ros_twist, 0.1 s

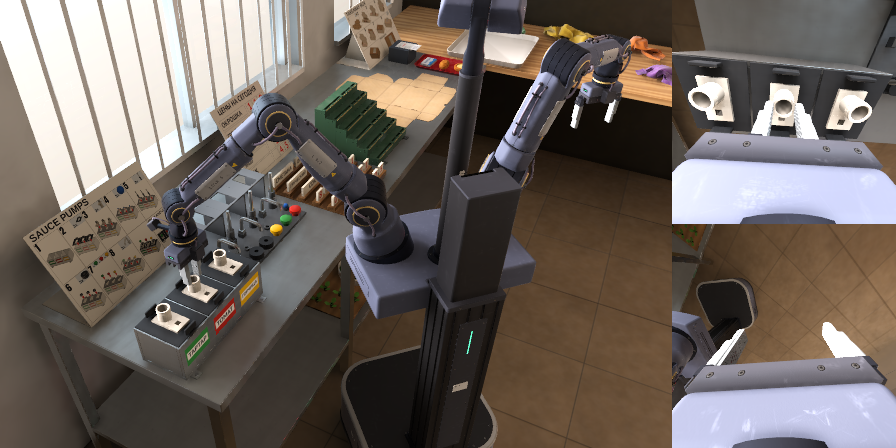R 182 -566 377, 0 0 -100, 0 -100 0, 110. L 83 667 176, 0 0 -100, 71 -71 0, 30. Base. Camera -1102 655 1232, 75 -24 -62, -30 -95 0

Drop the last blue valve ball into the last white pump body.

right_twist: {linear: {x: 0.000, y: 0.000, z: 0.000}, angular: {x: 0.00, y: 0.00, z: 0.00}}
right_gripper: {position: 0.110}
left_twist: {linear: {x: 0.000, y: 0.000, z: 0.000}, angular: {x: 0.00, y: 0.00, z: 0.00}}
left_gripper: {position: 0.030}
cmd_vel: {linear: {x: 0.000, y: 0.000}, angular: {z: 0.00}}
